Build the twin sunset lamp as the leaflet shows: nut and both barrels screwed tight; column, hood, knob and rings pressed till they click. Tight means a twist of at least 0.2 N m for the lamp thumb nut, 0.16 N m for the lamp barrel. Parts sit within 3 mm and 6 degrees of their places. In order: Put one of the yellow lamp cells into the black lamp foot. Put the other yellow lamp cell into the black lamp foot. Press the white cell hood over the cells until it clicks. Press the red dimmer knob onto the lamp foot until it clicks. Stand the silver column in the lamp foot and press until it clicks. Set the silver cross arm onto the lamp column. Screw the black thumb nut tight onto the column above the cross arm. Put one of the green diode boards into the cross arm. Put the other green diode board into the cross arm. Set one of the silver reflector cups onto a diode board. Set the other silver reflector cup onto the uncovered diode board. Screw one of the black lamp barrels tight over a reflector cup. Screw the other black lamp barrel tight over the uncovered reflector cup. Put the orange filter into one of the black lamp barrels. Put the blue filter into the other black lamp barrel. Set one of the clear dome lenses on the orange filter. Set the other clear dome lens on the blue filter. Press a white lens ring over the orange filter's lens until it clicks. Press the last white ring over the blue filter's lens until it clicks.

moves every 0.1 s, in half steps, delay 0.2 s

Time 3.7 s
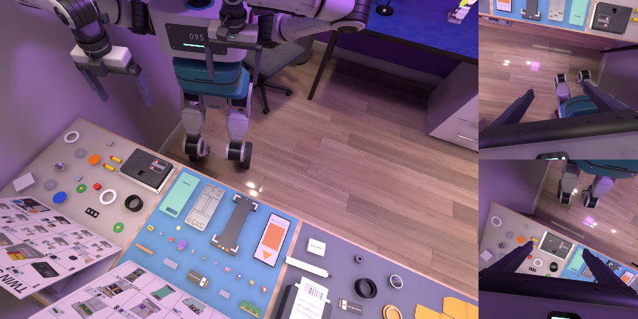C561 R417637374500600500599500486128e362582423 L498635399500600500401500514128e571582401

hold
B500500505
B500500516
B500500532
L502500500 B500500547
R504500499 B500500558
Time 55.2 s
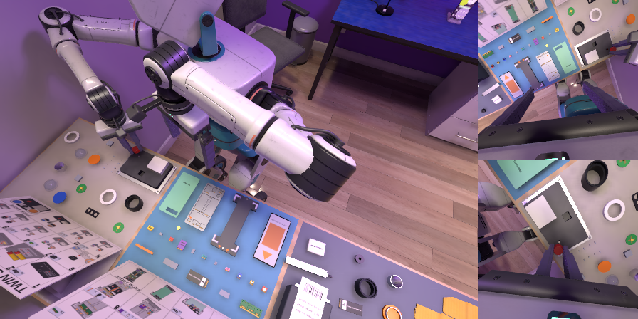C561 R406694366500600500409500459023e363611426 L471636331500600500427500569128e533582290

hold
hold
R502504488
R506508477
R504508482
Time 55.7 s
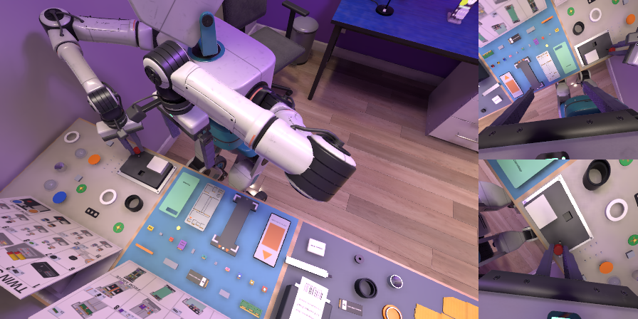C561 R406695366500600500409500458023e363611425 L471636331500600500427500569128e533582290

R502506494
R500506500
R500506500
R500510500
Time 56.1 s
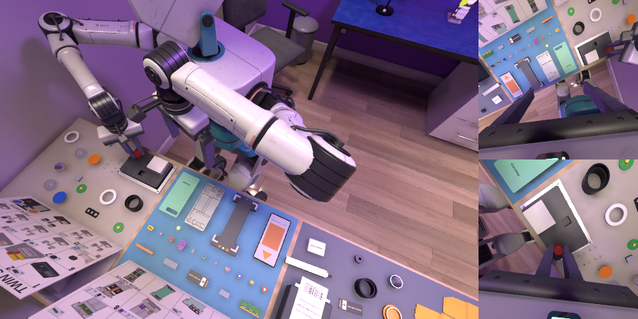C561 R407696363500600500409500458023e364612422 L471636331500600500427500569128e533582290

R500512500
R500508500
hold
hold
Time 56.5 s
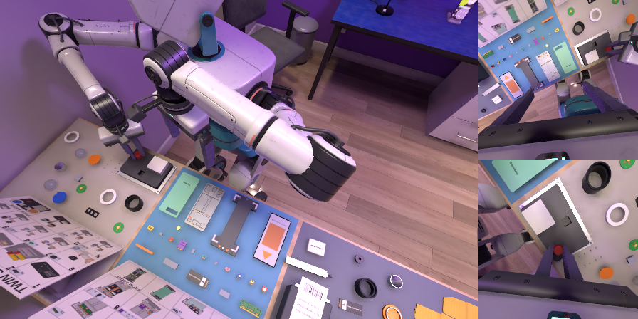C561 R406697363500600500409500458023e364613422 L471635331500600500427500569128e533582290

R500500500
R500492500
hold
R498498499
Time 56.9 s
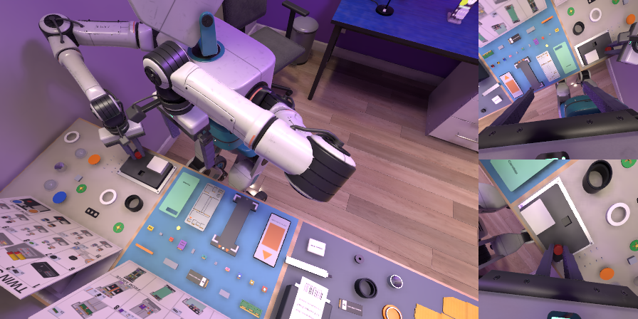C561 R406698363500600500409500458023e364613422 L471636331500600500427500569128e533582290

hold
hold
R497502501
hold
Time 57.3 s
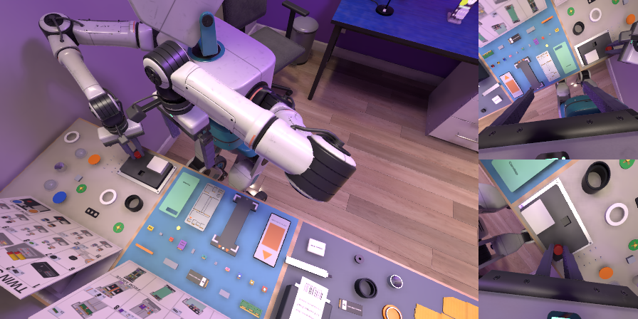C561 R406697363500600500409500458023e364613422 L471636331500600500427500569128e533582290

R500504500
R500506500
R500508500
hold
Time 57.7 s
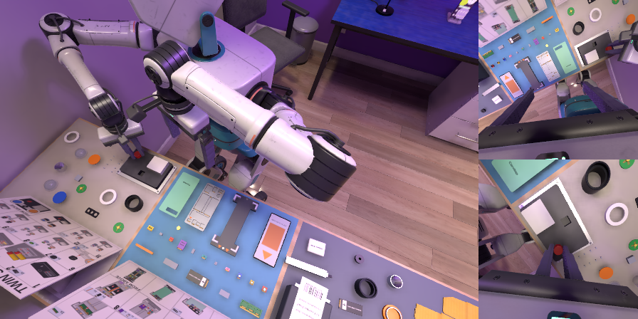C561 R406697363500600500409500458023e364613422 L471635331500600500427500569128e533582290

hold
R500498500
R500492500
hold
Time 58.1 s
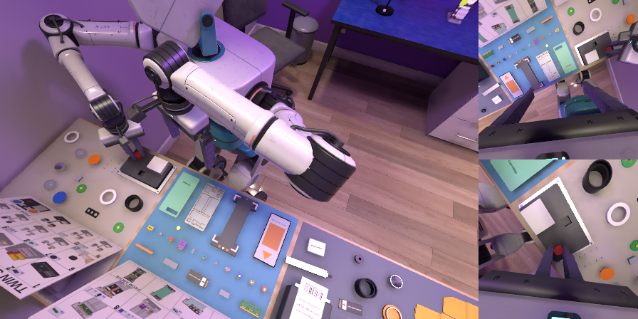C561 R406698363500600500409500458023e363613422 L471636331500600500427500569128e533582290

hold
hold
R502500501
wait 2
R500504500
R500506500
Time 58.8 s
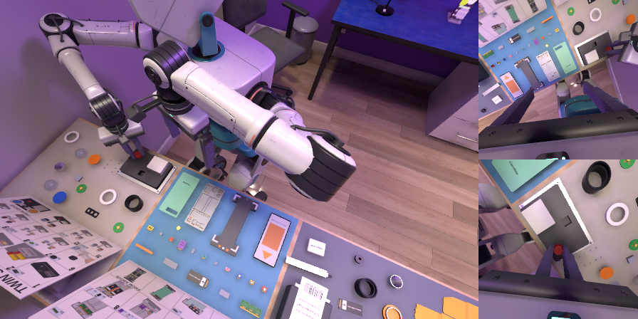C561 R406697363500600500409500458023e364613422 L471636331500600500427500569128e533582290

R500506500
hold
hold
hold
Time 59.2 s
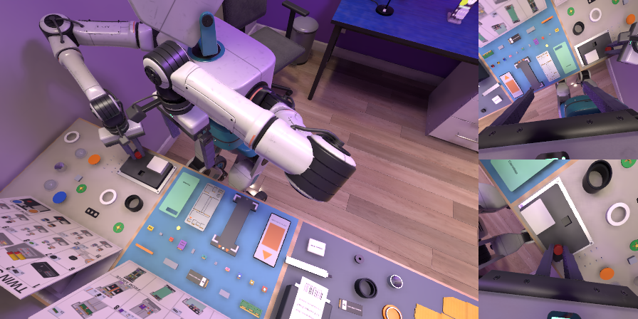C561 R406698363500600500409500458023e363613422 L471636331500600500427500569128e533582290

R500506500
R500510500
R500512500
R500514500
R500518500
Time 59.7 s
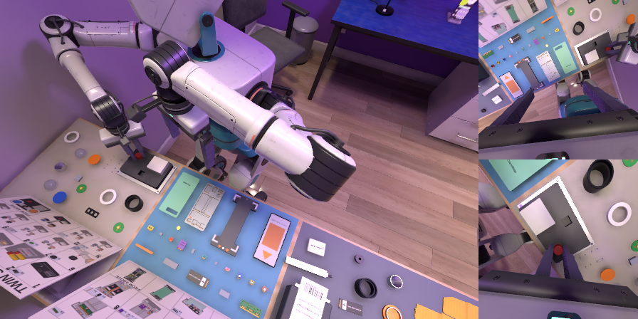C561 R406700363500600500409500458023e363614422 L471635331500600500427500569128e533582290

R500524500
hold
hold
hold
hold
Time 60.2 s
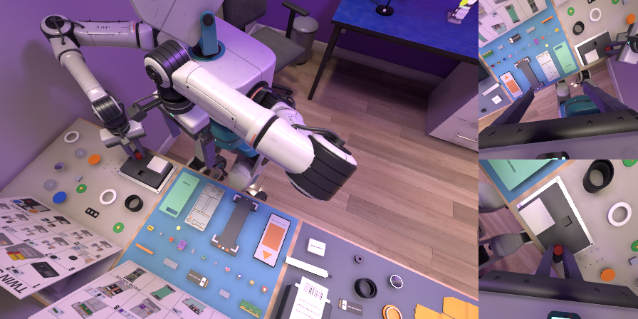C561 R406700363500600500409500458023e363614422 L471636331500600500427500569128e533582290

R500514500
R500508500
R500502500
R500500500500500500510
R500498500
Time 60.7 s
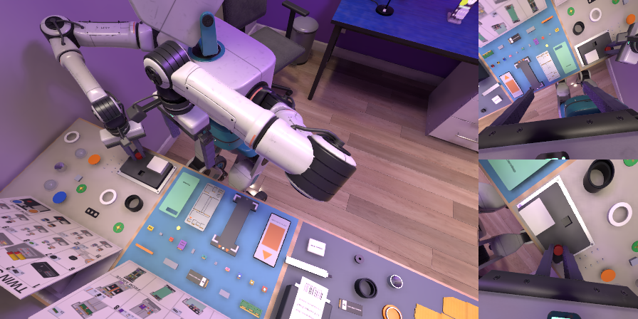C561 R406700363500600500409500458023e363614422 L471636331500600500427500569128e533582290

hold
hold
hold
hold
R497478503 L515514486500494500494
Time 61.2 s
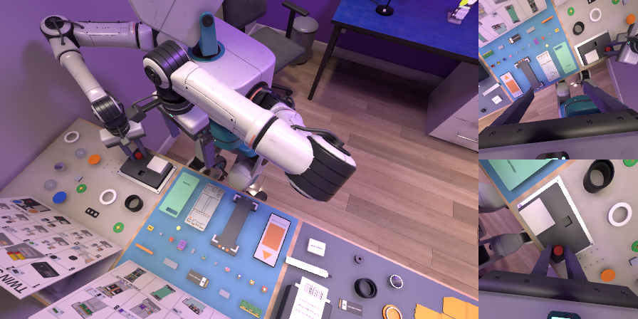C561 R406700363500600500409500458033e363614422 L471635331500600500427500569128e533582290

R493454508e502472518 L534528469500486500484
R474442525 L551538456499466502500
R454446548500500500503 L557544452497446501477
R438458563 L551540456496434501500e572538499
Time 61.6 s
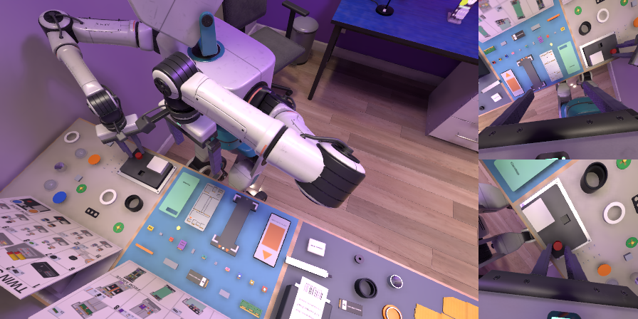C561 R402690366500600499409500458033e363610427 L480642324499600500416499554115e542587288

R429470571502500501504 L546536459496430501492e563532507
R426474574 L543534460496428501500e557534507
R428476575 L545534461496428499493e551538507
R428476575 L545534461496428499500e546542507
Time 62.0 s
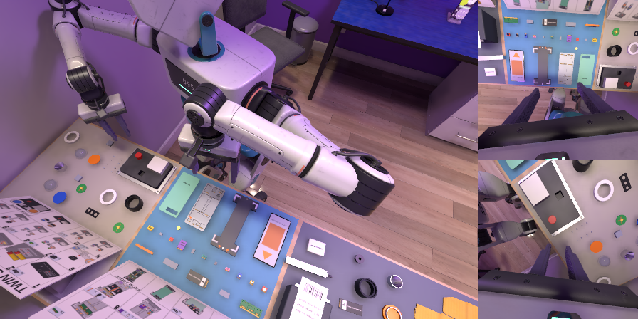C561 R387683382500600499409500458037e364611451 L490650315499600497400499503090e557596289

R426476574502500501504 L545534462494428498493e544540509
R426474574 L545534462494428498500
R426476574 L543532462496428499493
R432478568 L545534461497428497500
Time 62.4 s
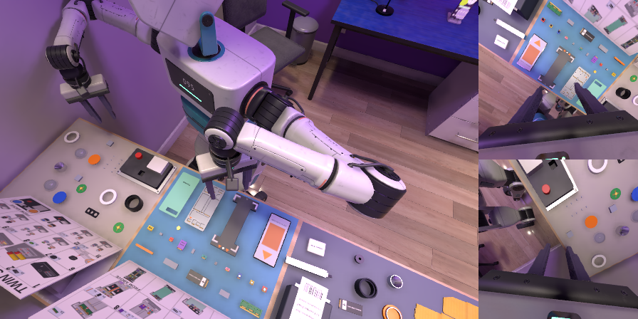C561 R373678396500600499409500458041e370616471 L498657308502600494410499456083e567606291

R442480558 L547534461496428494493
R456486542 L547534463498428495500
R470490526 L544534464497428497493
R485496512 L545534462497428497500
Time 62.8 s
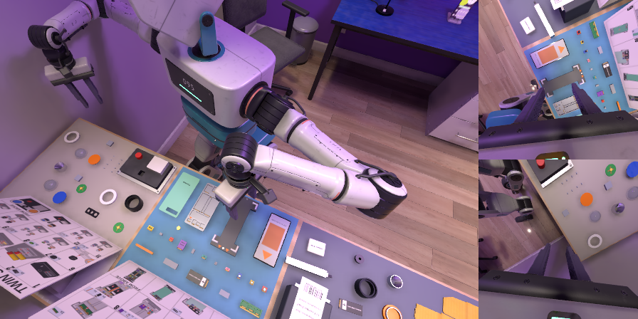C561 R360674408500600499409500458041e375621481 L509664300508600496447500415069e576617294

L545532462498428495493
R499500502 L544534464498428495500
L544534464498428495493
L543534466499428496500e523538527
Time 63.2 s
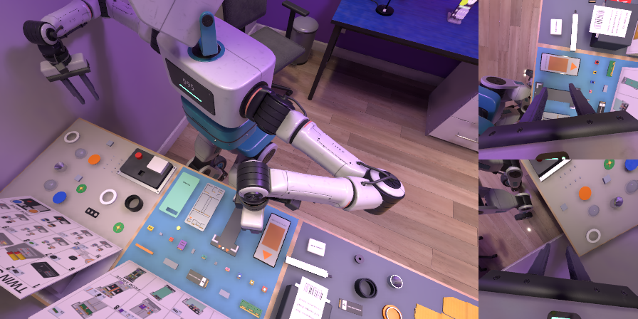C561 R359673410500600500409500458041e375621481 L520673291512599501507500400048e582626300

L543534466501428496493e521532526
L541532466501428496500e523518527
L543532466499428496493e524508529
L543530466499428496500e524500529
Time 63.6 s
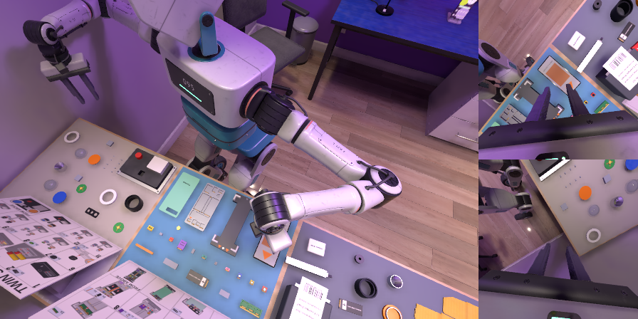C561 R359673410500600500409500458041e375621481 L529680283512599510558501419034e587633306

L543524466501428496493e523490527
L543518468501430496500e519488524
L544510471501430498500e519490525
L546502471503428499500e516488522
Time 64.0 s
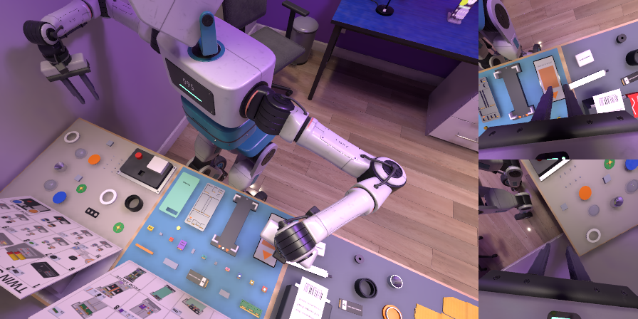C561 R359673410500600500409500458041e375621481 L539685277507598517592500461027e591631312

L547496474503428499500e517482525
L549488475503428499500e518478527
L550482477502428501500e518476527
L548482478502430501500e515482524
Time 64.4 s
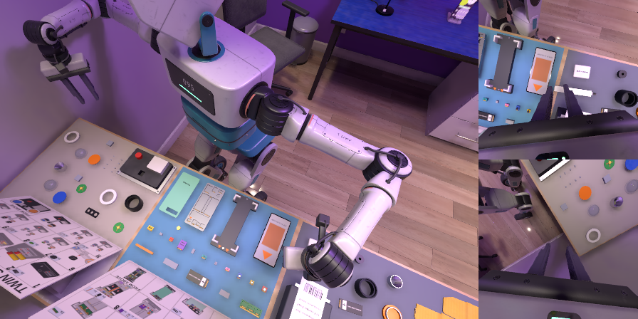C561 R359673409500600500409500458041e375621481 L550683271497598521599500516027e595628317

Re502500501 L545486480502430501500e512480525
L539494479504428501500e512478527
L534504482504428501500e513488530
L527520484501428503500e513500530
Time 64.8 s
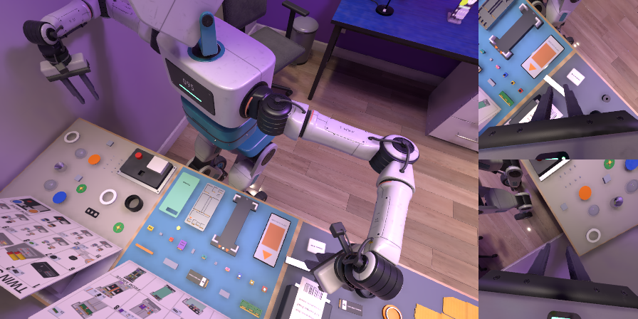C561 R359673410500600500409500458041e375621481 L558681267486597519580500560027e598623323

L522538486501430503500
L514558490501444503500
L506572494500462500500
L503562499500480500500
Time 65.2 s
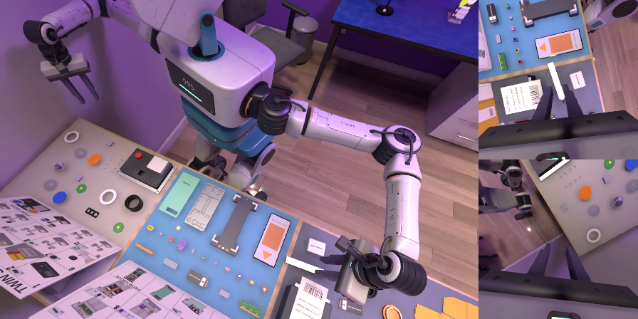C561 R359673410500600500409500458041e375621481 L563689264477597511541500591027e600623329

L500540500
L500520500
hold
hold
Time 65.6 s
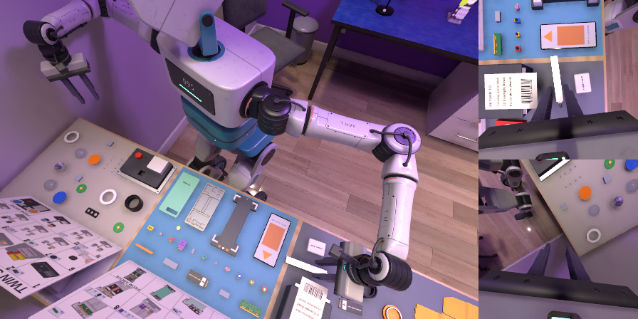C561 R359673410500600500409500458041e375621481 L563699264475597509533500595027e600623330

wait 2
L495516502e501512498
L490532503e500510500
L489534502
L492528504500502500500
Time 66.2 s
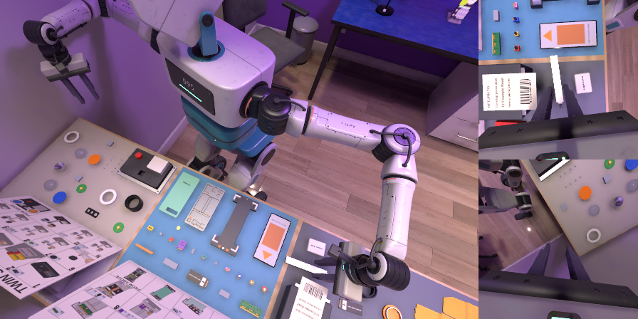C561 R359673410500600500409500458041e375621481 L563701264476597509533500594027e600624329

L495516502
hold
L500500500
L500500500500500500481
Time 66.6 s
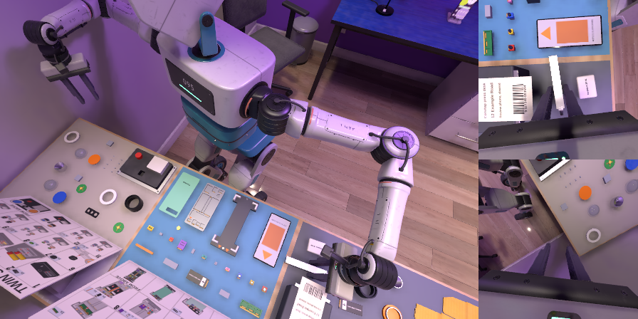C561 R359673410500600500409500458041e375621481 L561706265476597509534500594027e600624329

hold
hold
hold
hold
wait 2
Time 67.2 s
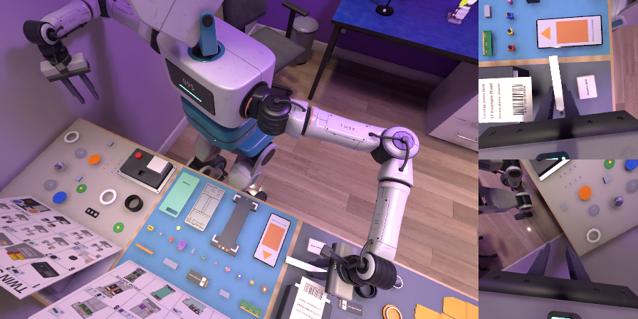C561 R359673409500600500409500458041e375621481 L561706265476597509534500594019e600624329

hold
L501474498
L501446498
L500422500499506497500e503496510
Re500500500 L497406501498514495500e499496502
L482402504494528487500e493492483
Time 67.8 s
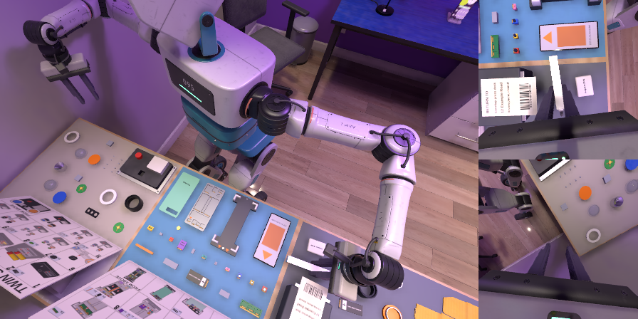C561 R359673410500600500409500458041e375621481 L561693264477597508537501593019e600623330

L462412506492542480500e489492471
L434440507486552478500e481494456
L412470510484556480500e476498447
L401488510483556482500e471502442
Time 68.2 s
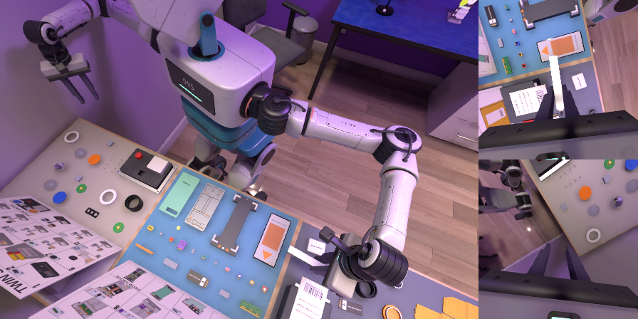C561 R359673410500600500409500458041e375621481 L553678265492599506561501580019e598622325

L397496509482552485500
L394500508480550489500
L393500510480550491500
L391498509477552492500
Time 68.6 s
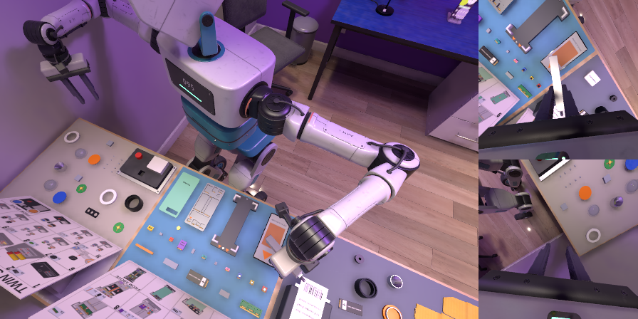C561 R359673409500600500409500458041e375621481 L531676267505600492587500549019e591622311

L392498507477552494500
L389498508478550497500
L389496510477550499500
L389496510476550502500
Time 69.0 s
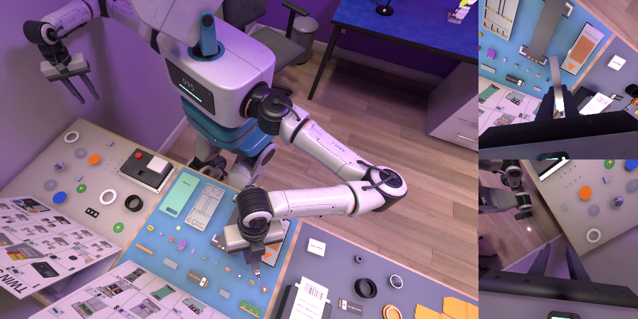C561 R359673409500600500409500458041e375621481 L507676269504596473599500512019e578624296

L386496512475550504500
L385498514477552505500e431510461
L384496513477552507500e439506468
L385496515477550511500e445508477
